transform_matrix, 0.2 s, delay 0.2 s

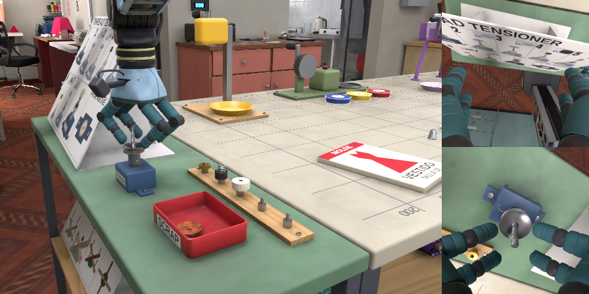R 451 18 60, 0 0 -100, -34 94 0, 33, tips 18 -25 109, 19 25 109, -19 24 109, -19 -24 109. L 498 313 329, 0 0 -100, 0 -100 0, 112, tips 19 66 131, 19 -66 131, -19 -66 131, -19 66 131. Camera 151 -556 272, 60 73 -32, 77 -63 0
right matrix: -0.941 -0.337 0.002 0.451 -0.337 0.941 -0.001 0.018 -0.002 -0.002 -1.000 0.060; gripper: 0.033; thumb: 0.018 -0.025 0.109; index: 0.019 0.025 0.109; middle: -0.019 0.024 0.109; ring: -0.019 -0.024 0.109
left matrix: 1.000 0.000 -0.002 0.498 0.000 -1.000 -0.002 0.313 -0.002 0.002 -1.000 0.329; gripper: 0.112; thumb: 0.019 0.066 0.131; index: 0.019 -0.066 0.131; middle: -0.019 -0.066 0.131; ring: -0.019 0.066 0.131

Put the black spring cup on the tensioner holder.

right matrix: -0.941 -0.337 0.002 0.454 -0.337 0.941 0.000 0.016 -0.002 -0.001 -1.000 0.101
left matrix: 1.000 0.002 -0.002 0.498 0.002 -1.000 -0.003 0.313 -0.002 0.003 -1.000 0.329
